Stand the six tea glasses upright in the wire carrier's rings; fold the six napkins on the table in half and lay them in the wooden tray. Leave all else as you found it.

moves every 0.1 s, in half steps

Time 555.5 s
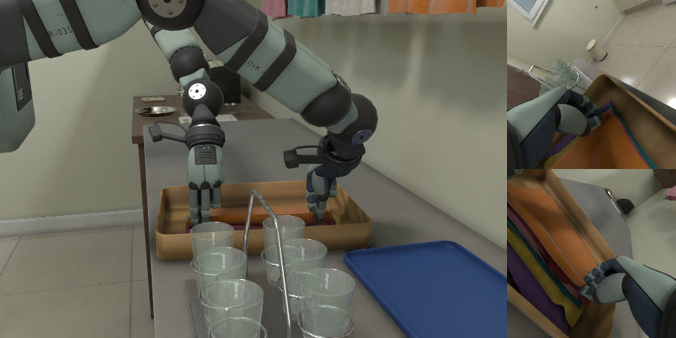C517 R526575435500600500486500599000t514534604i519551604m506542606r492536547e476490388 L479575429501600500486500599000t514464602i520454605m505456604r492464547e445482497

hold
hold
hold
R497498498t500511496i500498500m499495497 L500498500499500502500t499495498i499505498m500501499r500500501
R499500495499498502500t499501499i501503501m500505499r500499503 L501500498t499504501i499497500m501494501r500501504
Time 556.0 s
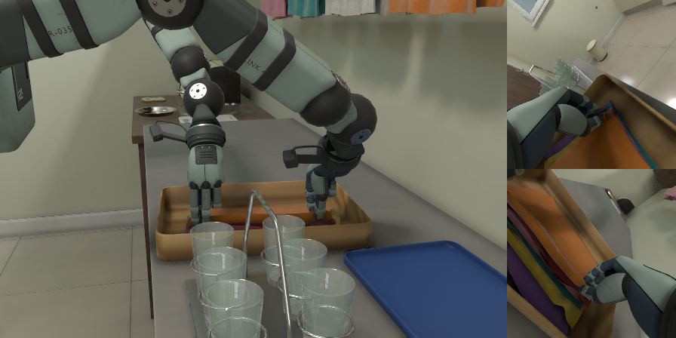C517 R526575435500600500486500599000t514534604i519551604m505542605r492536547e476489388 L480575429500600500486500599000t514464602i520454605m505456603r492464547e445482497

R499500495t499489500i501508501m500514500r500499504 L499500497t498514502i500488500m501486502r500502506
R498500496500500500500t499484501i501509501m500517500r500497506 L498500496t498518502i500486500m501484501r500501505
R496498495t499485501i500507501m500514501r500499506 L499498495m500489501r500501505
R497496493m500507500 L499496495
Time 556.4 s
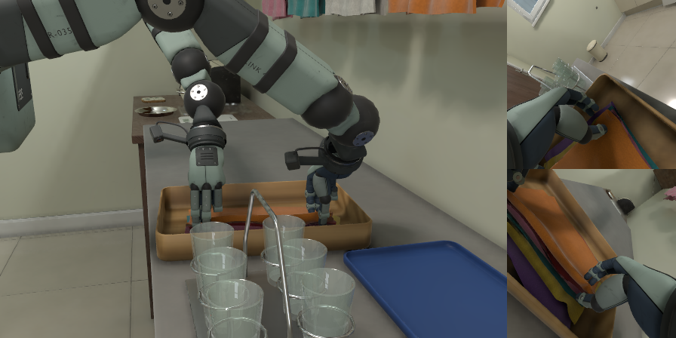C517 R526575433500600500486500599027t513520605i520560605m506560605r492533554e477490387 L480575428500600500486500599027t512480604i520441605m505440605r492466554e445482497

R498492492 L499494495
R500490493 L500492493r500500501
R499490495 L498488492
R497488493 L497486493
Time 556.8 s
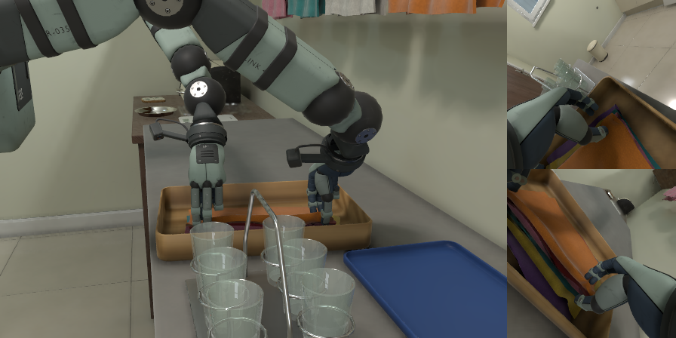C517 R527574432500600500486500599030t513518605i520560606m506561605r492534555e476489386 L480573426500600500486500599030t512482604i520440605m505440605r492466555e445482496

R497484493 L499486495
R497482493 L499484495
R498478496 L498480496
R497476498 L497476498
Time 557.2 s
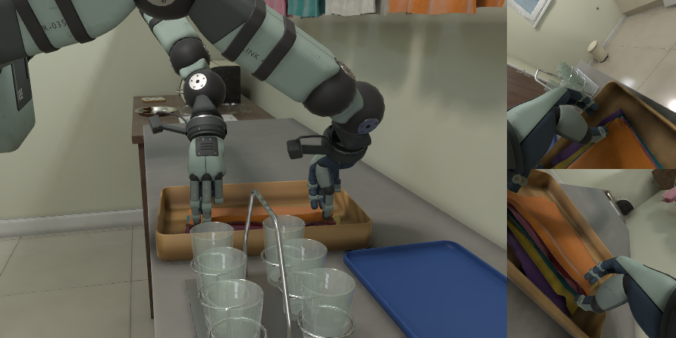C517 R527570430500600500485500599030t513518605i520560606m506561605r492534555e475487385 L480570425500600500486500599030t512482604i520440605m505440605r492466555e444480495

R497472501 L497472501
R498466503 L498468503
R497462510 L497462510
R493458515 L495458516
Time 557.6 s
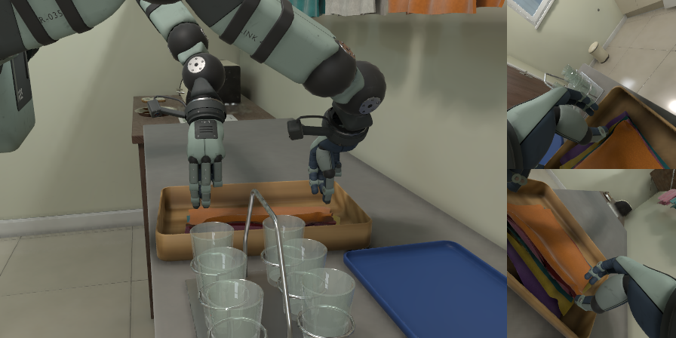C517 R527564431500600500486500599030t513518605i520560606m506561605r492534555e474483384 L480564425500600499486500599030t512482604i520440605m505440605r492466555e442475496

R493454524 L496454526
R494456529 L494456529
R494472522 L495472520
hold
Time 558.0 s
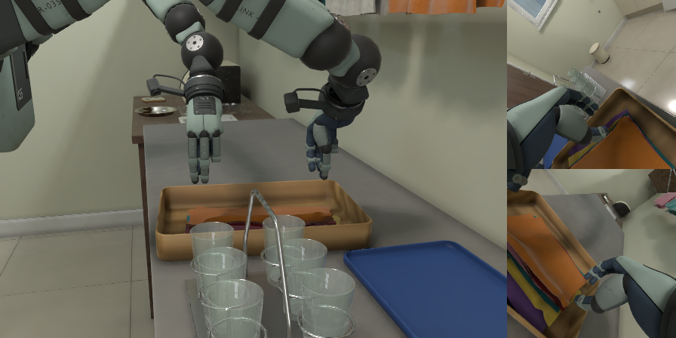C517 R526556436500600500485500599030t513518605i520560606m506561605r492534555e472478386 L479556430500600499486501599030t512482604i520440605m505440605r492466555e439470501

hold
hold
hold
hold
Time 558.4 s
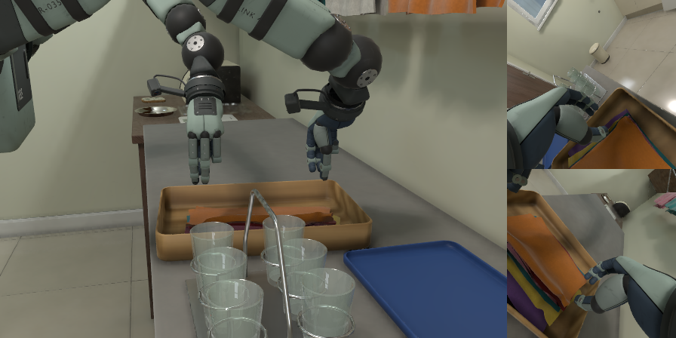C517 R526556435500600500485500599030t513518605i520560606m506561605r492534555e472478386 L479556430500600499486501599030t512482604i520440605m505440605r492466555e439470501

R491494499500502500500t500497500i500503500m500503500 L493494512500498500500t500503500i500496500m500496500
R485490498500504500500t500494500i500506500m500506500 L489492522500494500500t500507500i500493500m500492500
R477484495500506500500t500491500i500509500m500509500 L485490533500490500500t500510500i500490500m500490500
R469478493500508500500t500489500i500511500m500510500 L480486544500488500500t500511500i500489500m500489500
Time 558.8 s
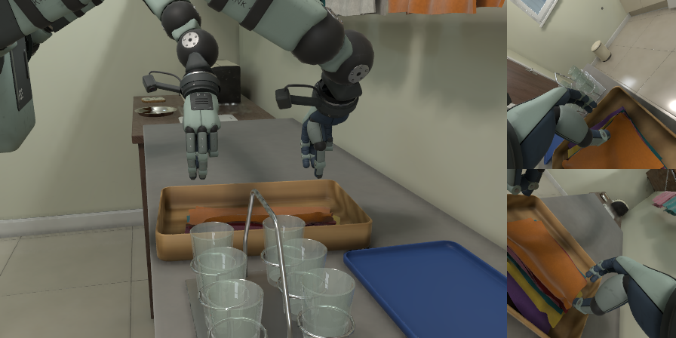C517 R523554434499600500489500599044t513511605i520568606m506568605r492534555e471475385 L477554435500600499481501598046t512490604i520431605m505431605r492466555e437467504

R461474491500510500500t500488500i500511500m500511500e476460478 L475482557501484498500t500512500i500489500m500489500
R455472489500510500500t500488500i500511500m500511500e471458475 L471480567501480498500t501512500i500489500m500489500e467474557
R452470490501512498500t500489500i500510500m500511500e467458478 L470478568500480500500t501512500i500490501m500489500
R453470488500512500500t500489499i500510499m500511500e465458481 L470480568502480501500t500511499i500490500m500489500
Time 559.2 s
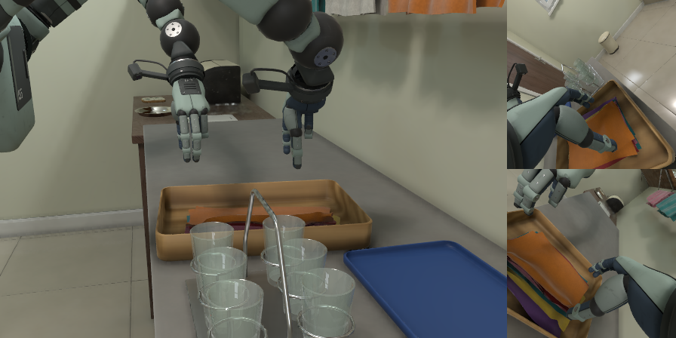C517 R514548432500600500497500600073t512496605i520582606m506582605r492534555e464465380 L471550449500600500467500594076t513505605i520416606m505417606r492466555e429461516

R453472485500512500500t500491499i500507499m500509500e463460480 L472480569502482501500t500508499i500493499m500492500
R451474484500512500500i500505499e460462478 L472480569500482500500
R449474480500514500500e456464476 L472482569500482500500
R446474477500514500500t500499500e453466474 L469482570500482500500
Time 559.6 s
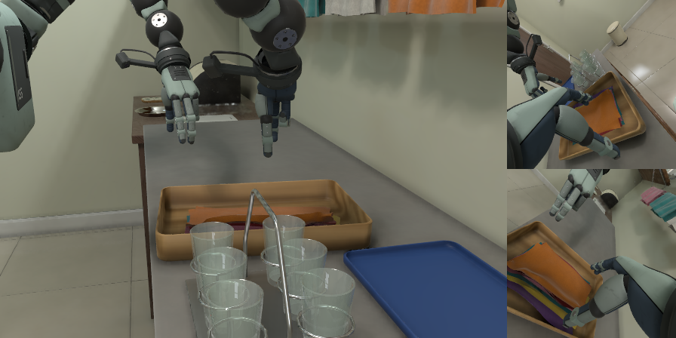C517 R504543428500600501507499600081t513490603i520588605m506589605r492534555e454456375 L465546464500600500454500589080t513511603i520411604m505411606r492466555e419457527

R444476473499516502500e449468472 L469484570502482501500
R442478469499516502500 L472486569502482501500
R441480466500516500500 L473486570501484498500
R440480464500516500500 L475486572501484498500
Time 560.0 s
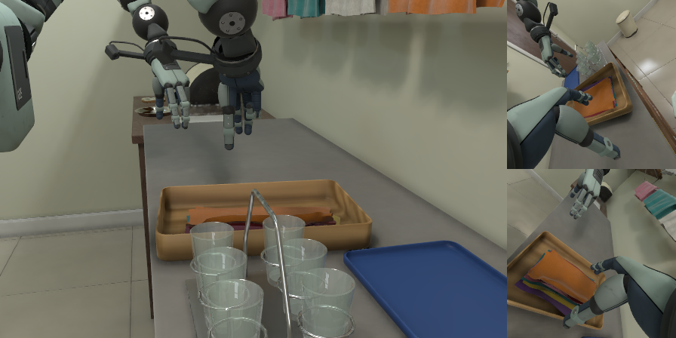C517 R492538421500600501519499598081t512490603i520588605m506589605r492534555e442449368 L459543479501600500443501582080t513511603i520411604m505411606r492466555e405455538

R442482465500514500500e438470490 L476486567502484501500
R446484469499512502500e445450563 L476488563502486501500
R447484468497514501500e453442631 L476488563500486500500
R443480467498516499500e458458646 L475488569500484500500
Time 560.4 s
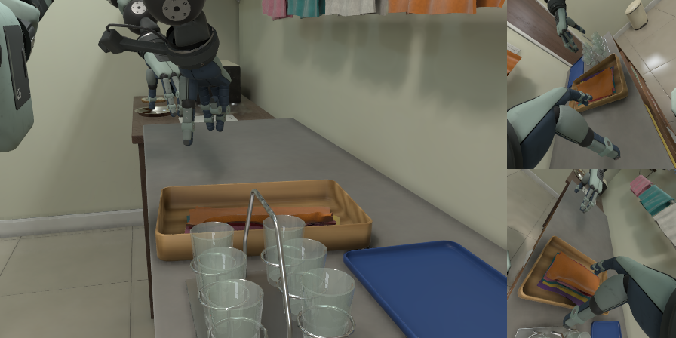C517 R480535413500600499530501595081t512490603i520588605m506589605r492534555e429439379 L454541492500600500434500575080t513511603i520411604m505411606r492466555e391457547

R445480471500514500500e468480614 L476488567500484500500e433526537
R452482471502512501500e478492578 L477490554502488501500e443536540
R463488473502510501500e485498552 L483492539503490499500e459536533
R473492479500508500500e491500534 L488492528502492501500e469528523
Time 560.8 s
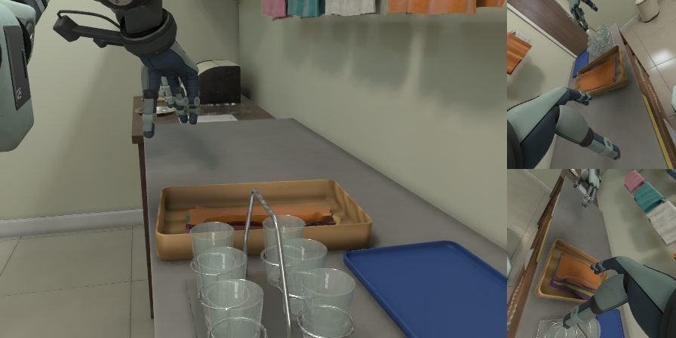C517 R471532408500600500538500593081t512490603i520588605m506589605r492534555e422436398 L450539503500600500428500570080t513511603i520411604m505411606r492466555e378464555

R484496488e496500518 L492496516e483518513
Re500500507
L500498500
L499498497
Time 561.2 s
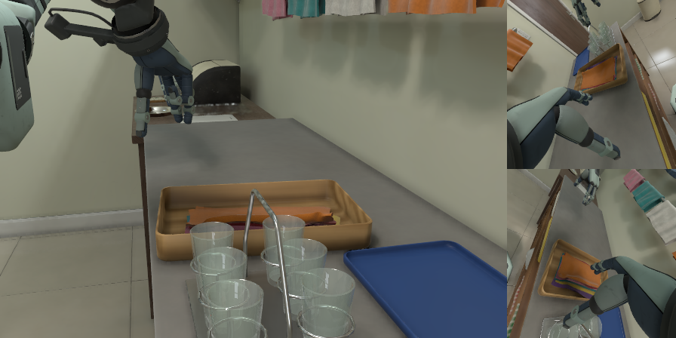C517 R470531407500600500539500592081t512490603i520588605m506589605r492534555e421436400 L449539505500600500427500569080t513511603i520411604m505411606r492466555e376466556

hold
hold
hold
R498500496 L499498497
hold
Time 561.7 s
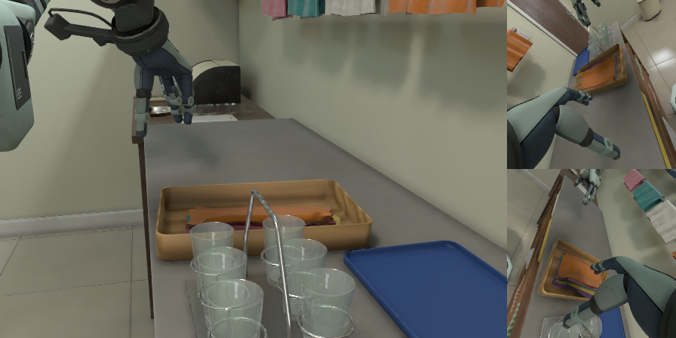C517 R470531407500600500539500592081t512490603i520588605m506589605r492534555e421436400 L449539505500600500427500569080t513511603i520411604m505411606r492466555e376466556

R499502497
L498500496
hold
hold
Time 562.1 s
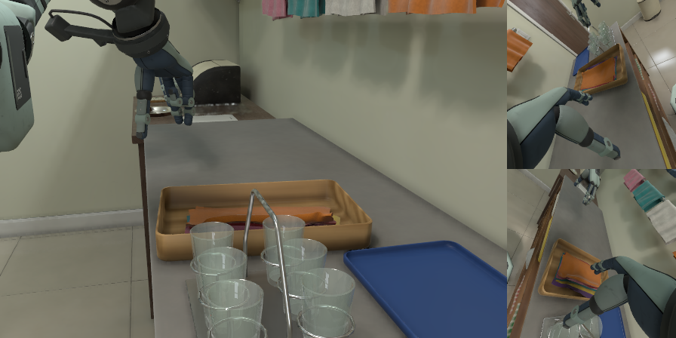C517 R470532407500600500539500592081t512490603i520588605m506589605r492534555e422436400 L449539504500600500427500569080t513511603i520411604m505411606r492466555e376466556

L498498499
hold
hold
hold
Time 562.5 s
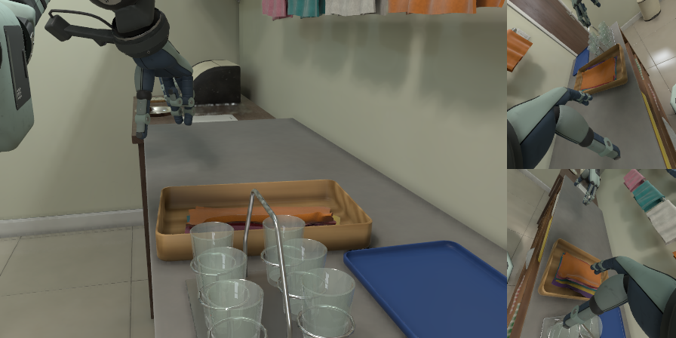C517 R470532407500600500539500592081t512490603i520588605m506589605r492534555e422436400 L449539504500600500427500569080t513511603i520411604m505411606r492466555e376465556

hold
hold
hold
hold
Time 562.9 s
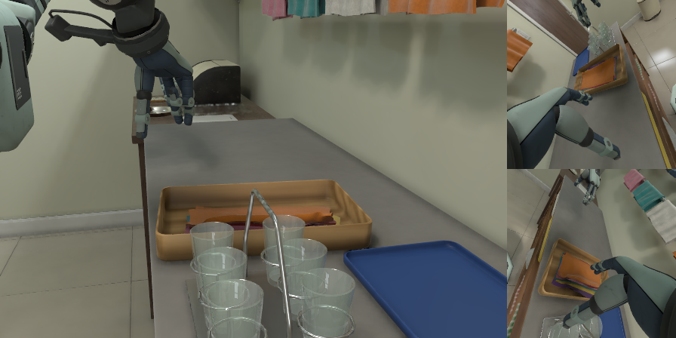C517 R470532407500600500539500592081t512490603i520588605m506589605r492534555e422436400 L449539504500600500427500569080t513511603i520411604m505411606r492466555e376465556

done
